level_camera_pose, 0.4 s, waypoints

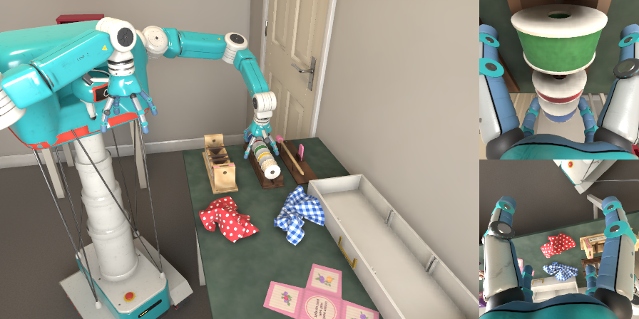R -276 405 812, 0 100 0, 71 0 70, 126, tips 0 -73 123, 72 0 123, 0 72 123, -72 0 123. L 85 690 1184, -6 96 26, -54 19 -82, 122, tips 0 88 115, 88 0 115, 0 -48 125, -48 0 125. Base. Camera 739, 1 54 84, 100 -2 0
R431601453500600500571500570126t500500500i500500500m500500500r500500500 L521673546494596526446519418122t500500500i500500500m500500500r500500500 B500500500

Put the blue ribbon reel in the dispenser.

L521660545494596526446519418107m500506500r511500499
